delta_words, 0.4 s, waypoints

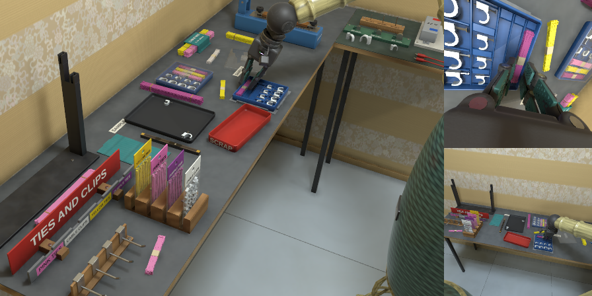R 146 807 1426, -29 95 13, -86 -32 40, 19. Base. Camera 841, 5 60 80, 100 -8 0

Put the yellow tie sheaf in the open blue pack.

R left 22 up 42 near 6 ccw 6 tipright 5 open 5 B500500500
